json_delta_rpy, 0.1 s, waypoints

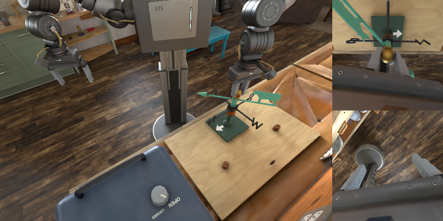R 379 -429 303, 0 0 -100, 0 -100 0, 110. L 463 225 232, 0 0 -100, 28 -96 0, 30. Camera 936 -57 679, -67 -2 -74, 5 100 -7

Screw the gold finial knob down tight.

{"right": {"position": {"x": 0.0, "y": -0.4, "z": -0.3}, "rotation": {"roll": 0.0, "pitch": 0.0, "yaw": -0.5}}, "left": {"position": {"x": -0.8, "y": -0.4, "z": 1.0}, "rotation": {"roll": 0.0, "pitch": 0.0, "yaw": -1.1}, "grip": 0.22}}
